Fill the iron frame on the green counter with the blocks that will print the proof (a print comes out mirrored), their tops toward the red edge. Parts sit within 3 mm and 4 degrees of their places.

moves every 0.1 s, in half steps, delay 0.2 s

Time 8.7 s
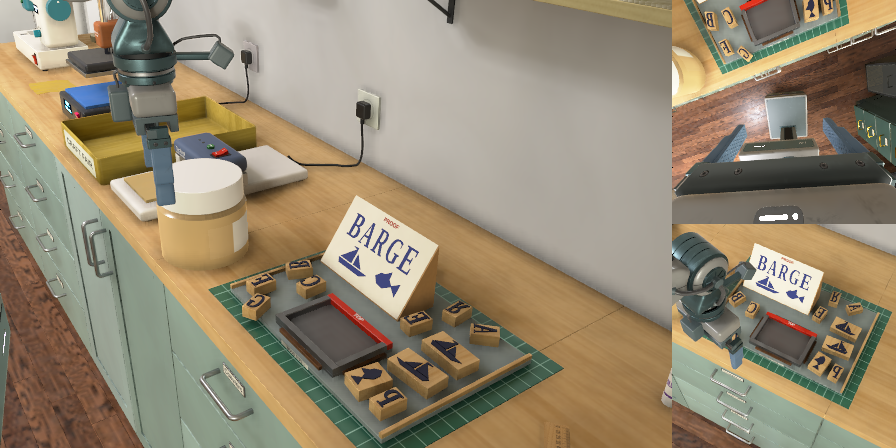C528 R448588440501600500535500406110e367513412

hold
B505500502
B518500507
B534500513
B547501518
B553501520
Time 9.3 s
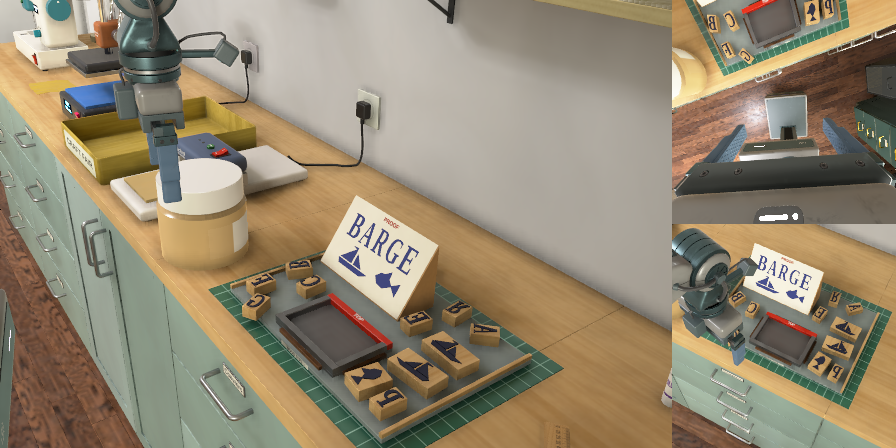C528 R451588443501600500536500407110e369513413

B551501519
B541501514
B525500509
hold
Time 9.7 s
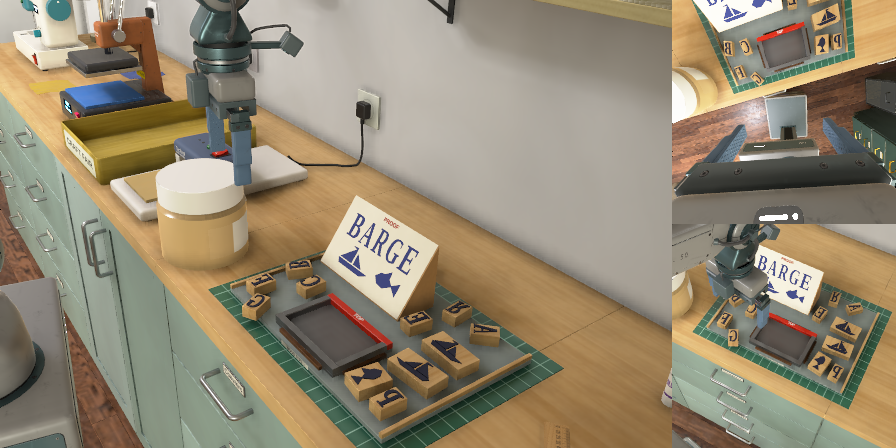C528 R470589457501600500541500409110e388513422

hold
hold
hold
hold
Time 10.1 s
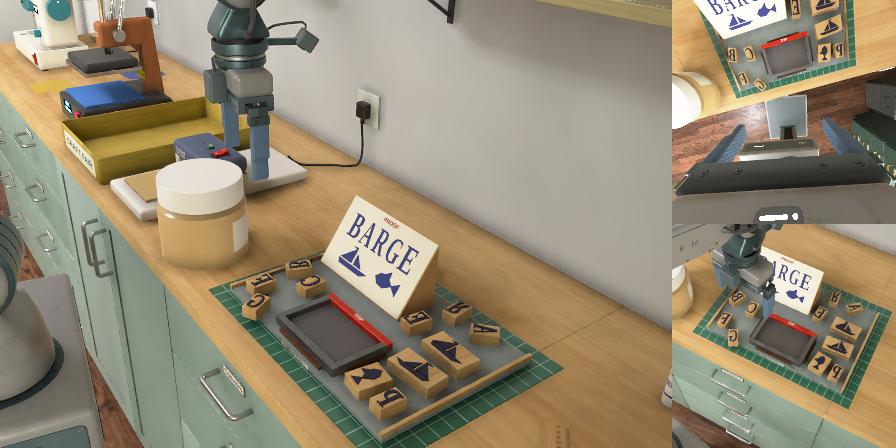C528 R472588459501600500542500409110e393513424

hold
R496500502500498500460
R493500509500494500460
R490500529500486500460
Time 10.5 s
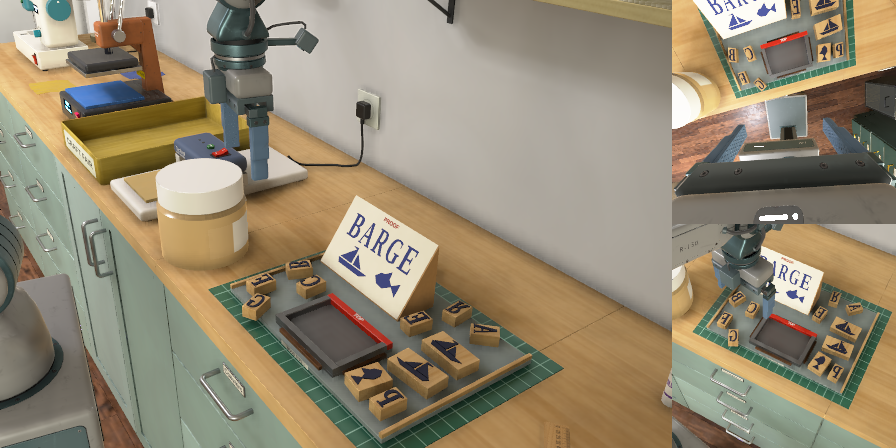C528 R472588459501600500542500409110e393513424

R488502549500478500480
R500510576500466500500
R514520595500456500500
R528542601500450500500
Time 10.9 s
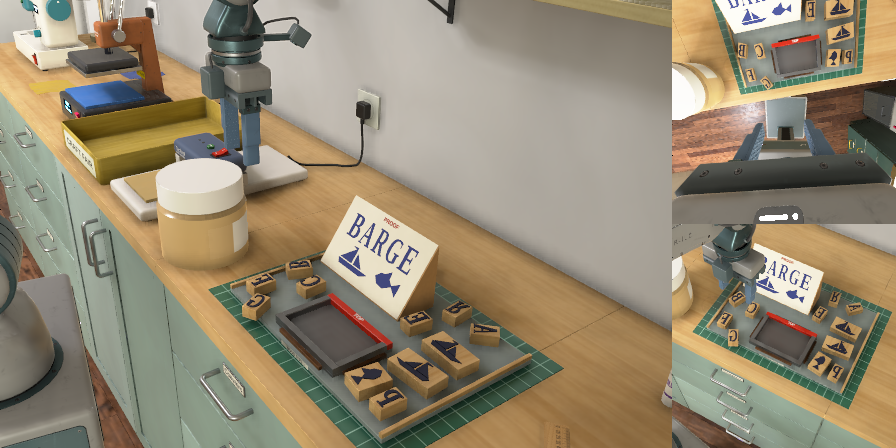C528 R471589469501600500556500417056e396513426

R535562595502446500500
R534580583502446500500
R530592573502446500500
R527602564500446500500
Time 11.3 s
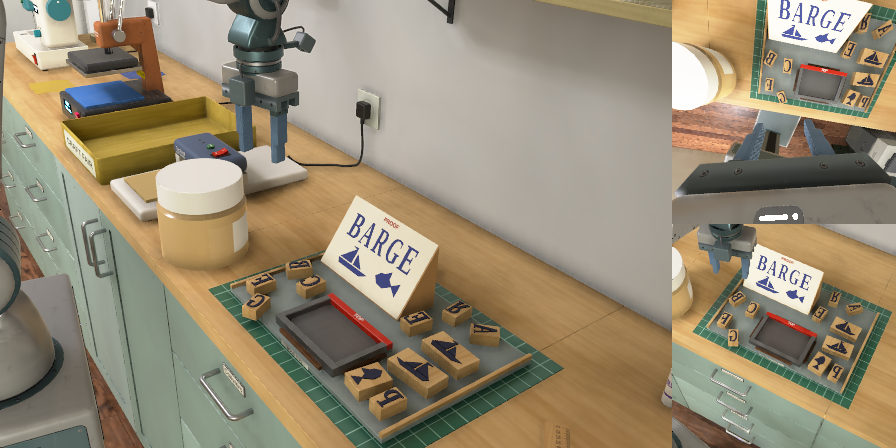C528 R477601489500600500583500444056e413516435

R523606558500446500500
R522610550502446500500
R520610546502446500500
R519608540502448498500
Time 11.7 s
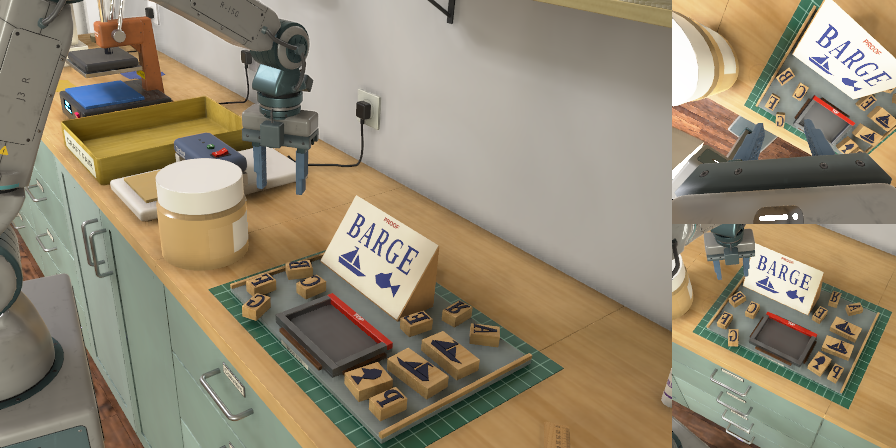C528 R482623502500600500598500481056e430524445

R515604537502452498500
R512586529500460500500
R508564521500470500500
R505538510500482498500
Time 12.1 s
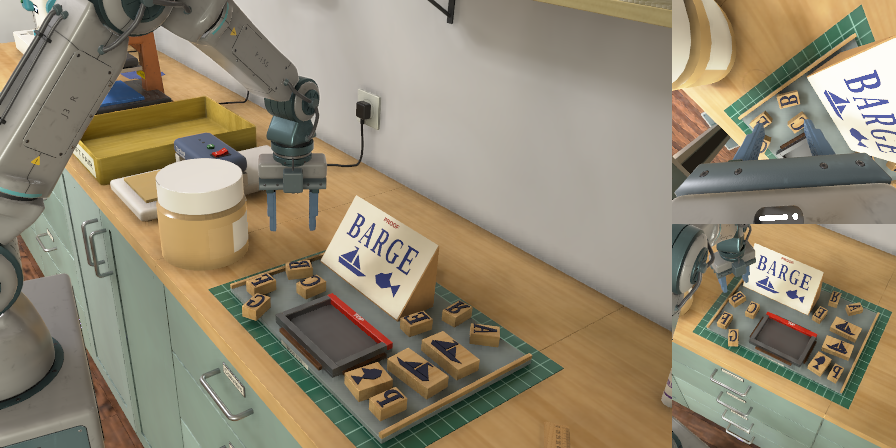C528 R486645510500600500599500516056e443534453

R502518504502492498500
hold
R502500498500500500500
hold
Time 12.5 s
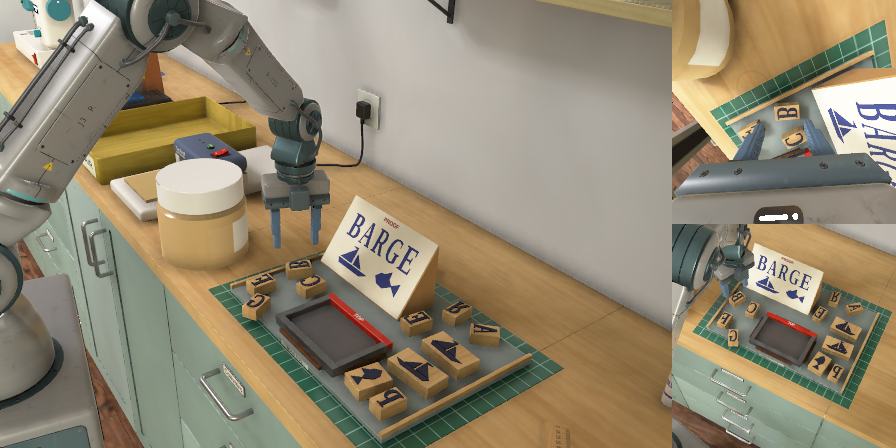C528 R486650511500600500597500524056e446537455

hold
hold
R500508502
R502516502
R506526504500498500500
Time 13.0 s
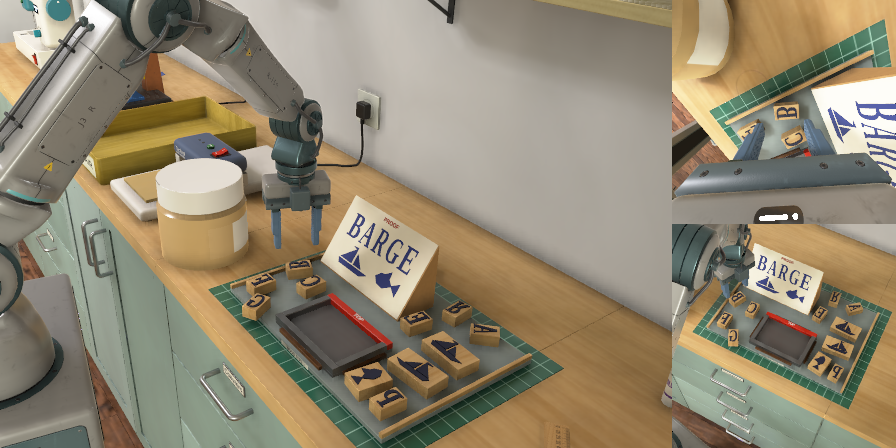C528 R487650511500600500597500524056e446537455

R508534505
R504540504
R502540502
R500534500
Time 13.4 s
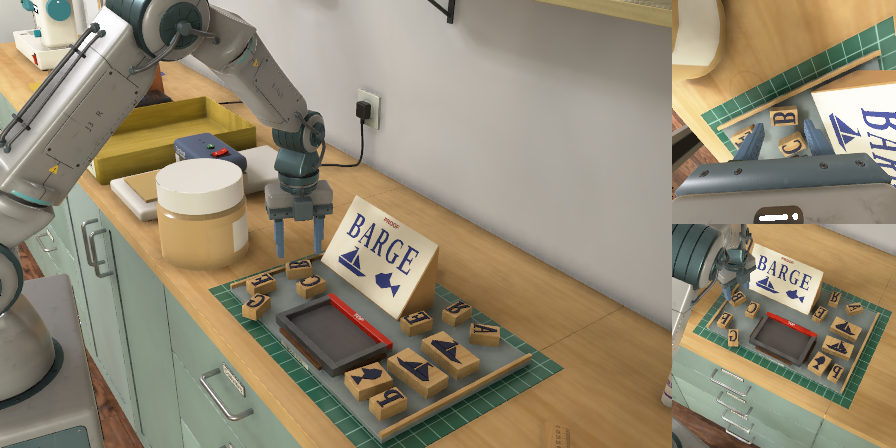C528 R488657512500600500597500525056e450541458

R500524500
R500514500
R500506500
hold
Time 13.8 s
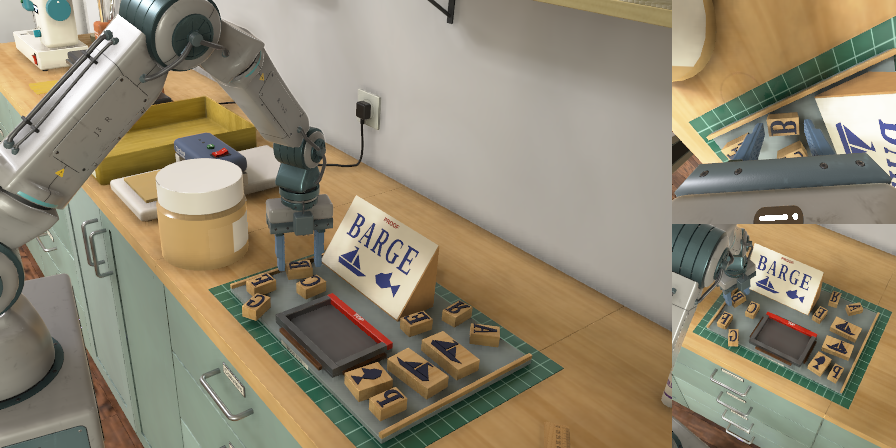C528 R488663512500600500597500525056e452544460

hold
R500500500500500500481
hold
hold
hold
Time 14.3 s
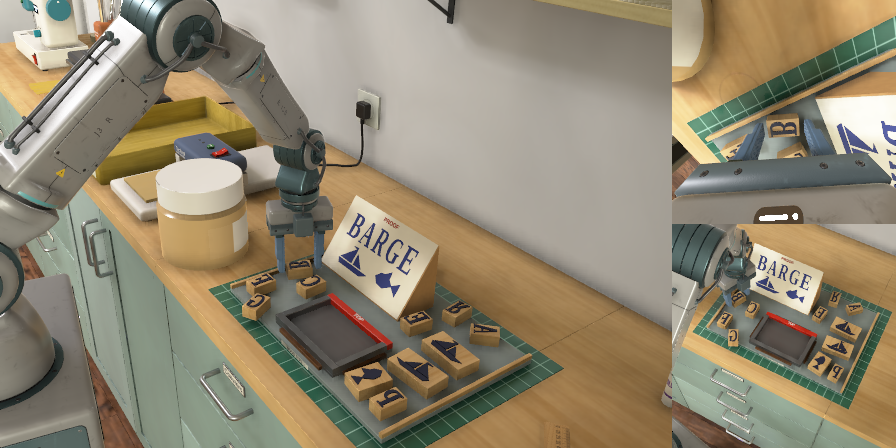C528 R488663512500600500597500525044e452544460

hold
R500500498500500500493
R500500498500500500504
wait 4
R500494500
R500486500
R500470500
R500456498
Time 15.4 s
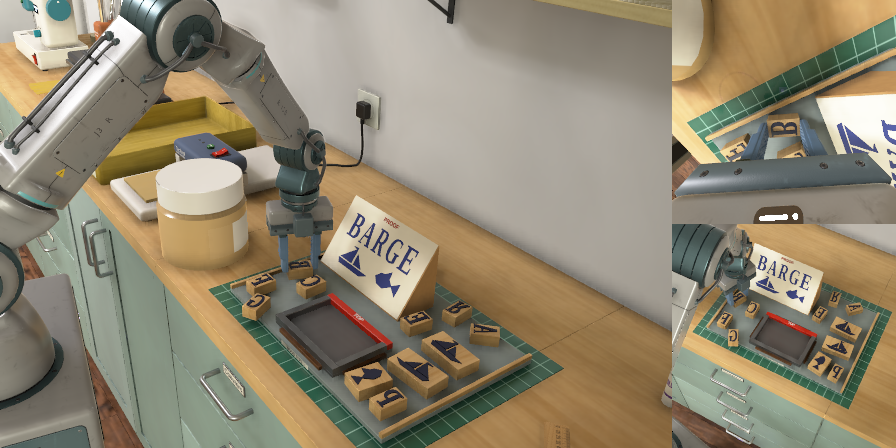C528 R488663512500600500597500525044e452544460

R505450490500498500500
R510454479
R523470458500494500500
R535484435500490500500
